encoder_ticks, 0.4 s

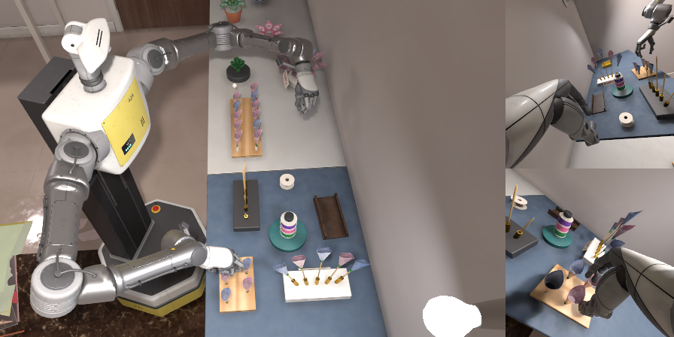R joints 70 82 -89 119 -127 37 -127, 525 -278 145, 0 0 -100, 94 35 0, 47, tips 13 19 134, 25 83 136, 6 82 135, -10 43 71. L joints 30 68 -17 98 109 -65 -26, 621 365 244, -4 -33 -94, -64 73 -24, 4, tips 17 -36 122, 18 -65 124, 7 -47 80, -11 -44 71. Torso joints 738. Base. Camera 811 -779 1397, -20 57 -79, 96 29 -3
2850,2986,1037,3406,607,2469,598,47,13,19,134,25,83,136,6,82,135,-10,43,71,2392,2824,1860,3166,3287,1311,1754,4,17,-36,122,18,-65,124,7,-47,80,-11,-44,71,738,0,0,2048

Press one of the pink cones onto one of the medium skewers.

2792,2939,1043,3371,531,2459,633,47,13,20,134,25,82,136,6,82,135,-10,43,71,2391,2824,1860,3166,3287,1312,1755,4,17,-36,122,18,-65,124,7,-47,80,-11,-44,71,738,0,0,2048
